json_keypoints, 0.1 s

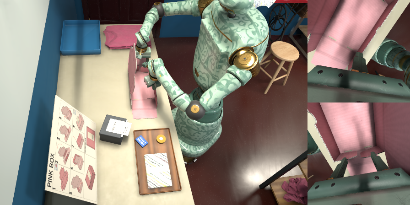R 459 -173 72, 1 0 -100, 99 -12 1, 71. L 426 48 94, -9 -18 -98, -96 -23 13, 0. Base. Camera 745 896 1123, -22 -57 -79, -97 24 10
{"right": {"points": [457.4, -173.0, 191.9, 414.0, -167.5, 71.3, 504.1, -178.5, 72.6]}, "left": {"points": [437.3, 69.6, 211.0, 416.8, 45.3, 94.8, 436.1, 49.8, 92.2]}, "base": [0.0, 0.0, 0.000]}

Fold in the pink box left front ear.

{"right": {"points": [458.1, -173.9, 179.5, 412.3, -168.4, 59.5, 504.0, -179.8, 59.5]}, "left": {"points": [426.6, 88.2, 212.8, 408.7, 62.5, 96.5, 427.0, 70.1, 93.8]}, "base": [0.0, 0.1, 0.000]}
